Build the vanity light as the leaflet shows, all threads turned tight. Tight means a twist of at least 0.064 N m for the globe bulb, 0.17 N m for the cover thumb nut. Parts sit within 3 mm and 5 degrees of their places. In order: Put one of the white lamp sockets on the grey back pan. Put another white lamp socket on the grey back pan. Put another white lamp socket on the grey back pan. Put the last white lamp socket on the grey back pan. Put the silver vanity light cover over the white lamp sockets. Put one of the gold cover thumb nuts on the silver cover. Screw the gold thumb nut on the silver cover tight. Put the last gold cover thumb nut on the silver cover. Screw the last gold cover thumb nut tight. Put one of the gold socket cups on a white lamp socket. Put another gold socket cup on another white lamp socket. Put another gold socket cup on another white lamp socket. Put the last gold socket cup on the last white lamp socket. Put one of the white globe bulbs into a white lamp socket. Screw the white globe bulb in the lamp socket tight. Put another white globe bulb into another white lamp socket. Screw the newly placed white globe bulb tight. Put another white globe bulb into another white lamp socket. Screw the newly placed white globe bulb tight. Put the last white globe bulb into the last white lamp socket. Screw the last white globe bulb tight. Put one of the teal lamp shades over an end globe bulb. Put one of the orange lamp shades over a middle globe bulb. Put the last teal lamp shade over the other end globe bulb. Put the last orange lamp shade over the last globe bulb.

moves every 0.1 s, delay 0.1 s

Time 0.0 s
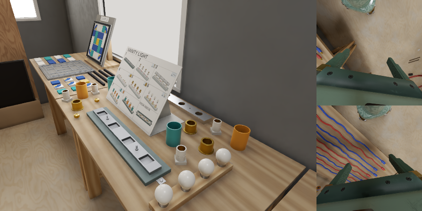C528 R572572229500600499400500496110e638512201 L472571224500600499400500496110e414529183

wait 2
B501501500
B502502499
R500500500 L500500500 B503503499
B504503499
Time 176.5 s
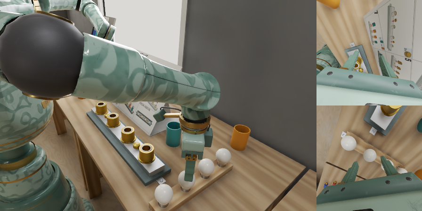C528 R522600350500600500513500599065e471516307 L445590472500600500599500513060e403507524

R499520502
R499526501
R500526501
R500521500
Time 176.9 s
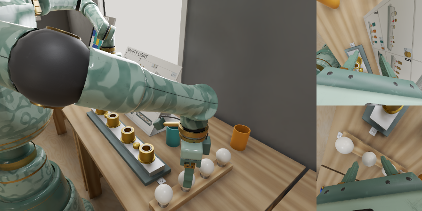C528 R522608350499600500513500599065e471521310 L445590472500600500599500513060e403507524

R499512501500500499478
R499504500
hold
R500500499500500500497
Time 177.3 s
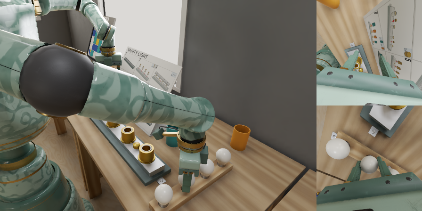C528 R522614350500600500513500599045e471525312 L445590472500600500599500513060e403507524

R500494500
R500484500
R494473505500495500500
R482465515500488500500
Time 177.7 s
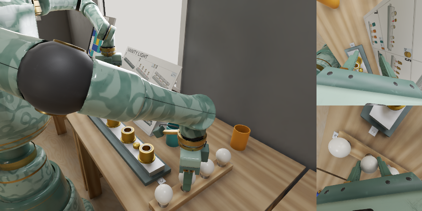C528 R522611350500600500513500599045e471523311 L445590472500600500599500513060e403507524

R471465526500479500500
R461471535500471501500
R457476538500467501500
R457479537500467501500
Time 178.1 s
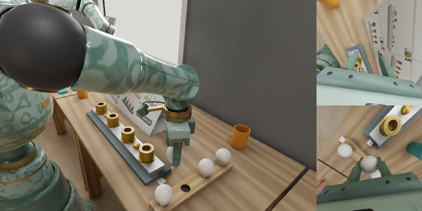C528 R511597360500600500483500599045e471512307 L445590472500600500599500513060e403507524

R466487529500474501500
R477497520500484500500
R488503511500492500500
hold
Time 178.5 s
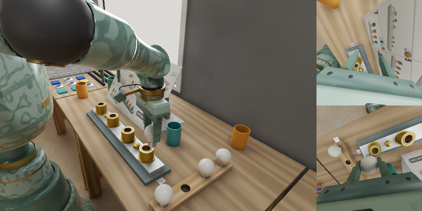C528 R496592372501600500448500585045e472507310 L445590472500600500599500513060e403507524

hold
hold
R494504505500500501500
R490510509
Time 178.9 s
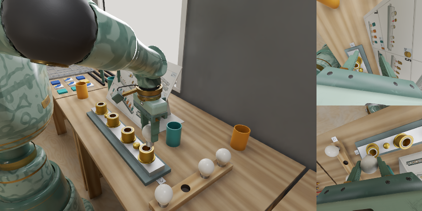C528 R495592373500600500446500584045e472508311 L445590472500600500599500513060e403507524

R492513507500500501500
R496513502
R499513500
R499513500500503500500
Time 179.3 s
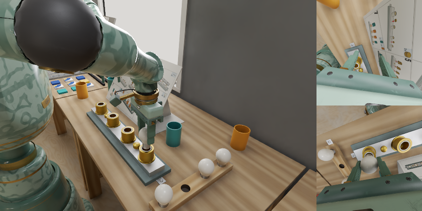C528 R492597376499600500446499584045e473511313 L445590472500600500599500513060e403507524

R499508500500523500500
R500502500500544500500
R500501500500554500500
R500501500500556500500
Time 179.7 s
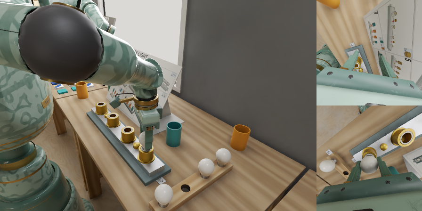C528 R492601376499600500476500597045e473515313 L445590472500600500599500513060e403507524

R500501500500557500500e497515495
R500501500500557500500
R500501500500556500500
R499501500500556500500
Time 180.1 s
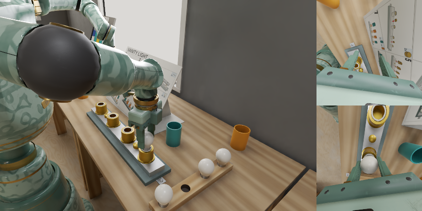C528 R492601376499600500557501582045e472520312 L445590472500600500599500513060e403507524

R500501500500557500500
R500501500500556500500
R500501500500556500500
R500501500500556500500
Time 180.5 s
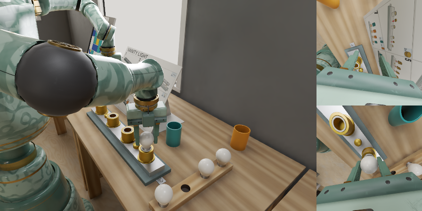C528 R493601376499600500599501512045e470525311 L445590472500600500599500513060e403507524

R500501499500556500500
R499501499500556500500
R499501499500556500500e494517498
R500501500500556500500
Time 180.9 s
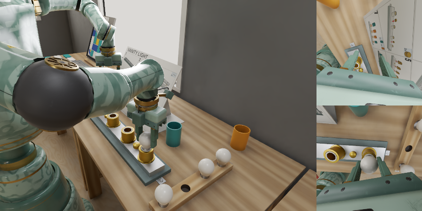C528 R493601376499600500575501434045e469530310 L445590472500600500599500513060e403507524

R500501500500556500500
R499501499500556500500
R499501499500556500500
R500501499500556500500e496509501
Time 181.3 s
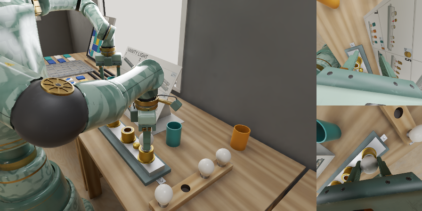C528 R493601376499600500500500400045e466536309 L445590472500600500599500513060e403507524

R500501500500555500500e499502501
R499501500500556500500e501500500
R499501500499556500500e500501500
R499501500499555500500e499502500 L500500500
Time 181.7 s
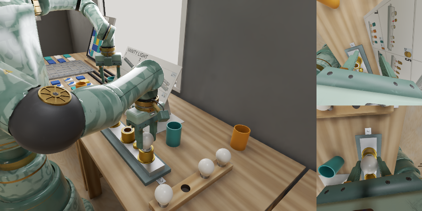C528 R493601376499600500425499434045e465538309 L445590472500600500599500513060e403507524

R499501499500556500500e499500500
R499501499500556500500
R499501500500556500500
R499501500500552500500
